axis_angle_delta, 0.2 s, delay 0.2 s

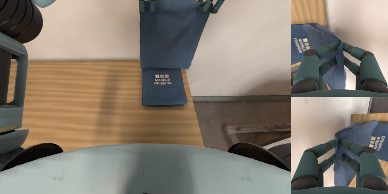R 626 -230 433, 58 0 -82, -82 0 -58, 3, tips 18 -11 128, 19 8 128, -19 10 129, -19 -8 129. L 626 -8 432, 57 0 -82, 82 -1 57, 0, tips 18 8 128, 19 -8 128, -19 -9 128, -19 10 129. Base. Head 0 62. Camera 119 -1 635, 47 0 -88, 0 -100 0

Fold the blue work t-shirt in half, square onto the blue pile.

right position: 2.3 0.3 -0.2; rotation: 0.03 -1.00 0.01 3.9; gripper: 0.0; thumb: 0.1 2.5 -1.5; index: 0.0 -3.6 -2.9; middle: 0.0 -3.7 -3.0; ring: 0.0 3.7 -3.0
left position: 2.2 0.2 -0.2; rotation: 0.03 -0.99 0.11 3.3; thumb: 0.1 -2.5 -1.6; index: 0.0 3.6 -2.9; middle: 0.0 3.7 -3.0; ring: 0.0 -3.9 -3.1
base: 0.0 0.0 0.0
head: -0.1 -0.1
